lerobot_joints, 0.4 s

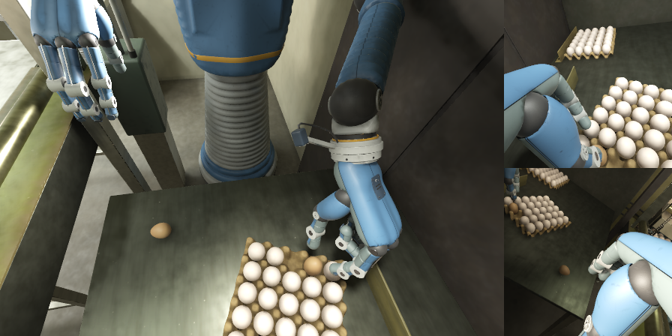R joints 158 13 -8 130 -5 10 -10, 590 -363 1153, 0 0 -100, 100 0 0, 154, tips 26 -17 196, 37 167 199, 7 168 200, -22 168 194. L joints 77 8 95 42 48 52 -100, 1003 72 981, 14 -30 -94, -89 -45 1, 21, tips 27 -42 198, 28 -108 200, 11 -70 119, -18 -64 106. Torso joints 402. Camera 1119 -128 1481, -59 13 -80, 17 99 3
{"right_j1.pos": 157.9, "right_j2.pos": 12.7, "right_j3.pos": -8.3, "right_j4.pos": 129.6, "right_j5.pos": -4.8, "right_j6.pos": 9.9, "right_j7.pos": -10.3, "right_grip.pos": 100, "right_thumb_x.pos": 26.3, "right_thumb_y.pos": -17.3, "right_thumb_z.pos": 196.4, "right_index_x.pos": 37.1, "right_index_y.pos": 167.0, "right_index_z.pos": 198.5, "right_middle_x.pos": 7.0, "right_middle_y.pos": 167.8, "right_middle_z.pos": 199.6, "right_ring_x.pos": -22.1, "right_ring_y.pos": 168.4, "right_ring_z.pos": 193.7, "left_j1.pos": 77.2, "left_j2.pos": 7.7, "left_j3.pos": 95.5, "left_j4.pos": 41.9, "left_j5.pos": 48.4, "left_j6.pos": 52.4, "left_j7.pos": -100.1, "left_grip.pos": 14, "left_thumb_x.pos": 26.7, "left_thumb_y.pos": -42.1, "left_thumb_z.pos": 197.8, "left_index_x.pos": 27.7, "left_index_y.pos": -108.1, "left_index_z.pos": 199.7, "left_middle_x.pos": 11.0, "left_middle_y.pos": -70.1, "left_middle_z.pos": 119.1, "left_ring_x.pos": -18.4, "left_ring_y.pos": -64.3, "left_ring_z.pos": 106.4, "t1.pos": 402.4}

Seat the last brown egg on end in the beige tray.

{"right_j1.pos": 157.9, "right_j2.pos": 12.6, "right_j3.pos": -8.3, "right_j4.pos": 129.7, "right_j5.pos": -4.8, "right_j6.pos": 10.0, "right_j7.pos": -10.3, "right_grip.pos": 100, "right_thumb_x.pos": 26.3, "right_thumb_y.pos": -17.3, "right_thumb_z.pos": 196.4, "right_index_x.pos": 37.1, "right_index_y.pos": 167.0, "right_index_z.pos": 198.5, "right_middle_x.pos": 7.0, "right_middle_y.pos": 167.8, "right_middle_z.pos": 199.6, "right_ring_x.pos": -22.1, "right_ring_y.pos": 168.4, "right_ring_z.pos": 193.7, "left_j1.pos": 77.6, "left_j2.pos": 7.8, "left_j3.pos": 95.7, "left_j4.pos": 41.9, "left_j5.pos": 49.3, "left_j6.pos": 52.8, "left_j7.pos": -101.0, "left_grip.pos": 14, "left_thumb_x.pos": 26.9, "left_thumb_y.pos": -42.5, "left_thumb_z.pos": 197.8, "left_index_x.pos": 27.4, "left_index_y.pos": -107.7, "left_index_z.pos": 199.7, "left_middle_x.pos": 11.0, "left_middle_y.pos": -70.2, "left_middle_z.pos": 119.7, "left_ring_x.pos": -18.4, "left_ring_y.pos": -64.3, "left_ring_z.pos": 106.7, "t1.pos": 402.3}
